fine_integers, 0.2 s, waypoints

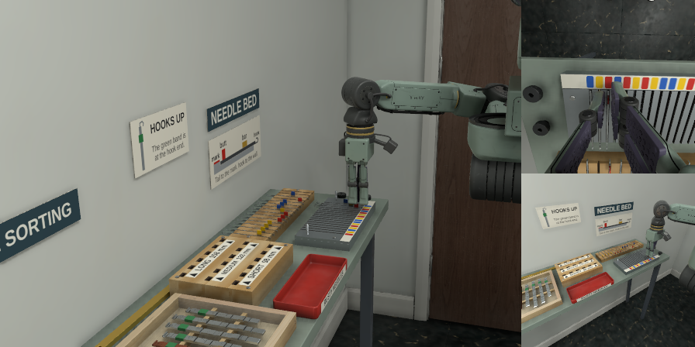R 537 -146 54, 0 0 -100, -3 100 0, 8. Base. Camera 220 1232 523, 37 -89 -28, -93 -37 -3
53661,-14596,5360,-400,31395,6,797,0,0,0

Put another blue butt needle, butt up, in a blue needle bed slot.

55476,-14918,7060,-406,31406,11,900,-6,12,0
